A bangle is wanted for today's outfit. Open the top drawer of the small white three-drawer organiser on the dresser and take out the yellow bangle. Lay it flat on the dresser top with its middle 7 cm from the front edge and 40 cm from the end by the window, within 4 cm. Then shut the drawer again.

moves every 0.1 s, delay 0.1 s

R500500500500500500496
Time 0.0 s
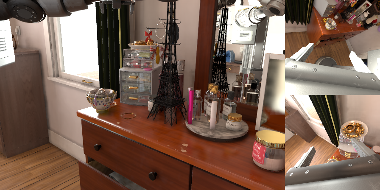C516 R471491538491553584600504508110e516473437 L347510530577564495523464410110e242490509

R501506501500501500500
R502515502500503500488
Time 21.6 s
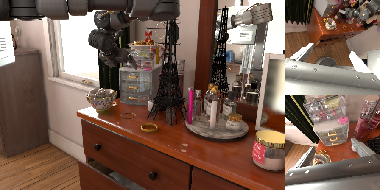C516 R477549533531557576593500462110e514487459 L347510530577564495523464410110e242490509

hold
hold
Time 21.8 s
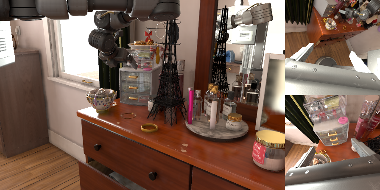C516 R477549533531557576593500462110e514487459 L347510530577564495523464410110e242490509

done
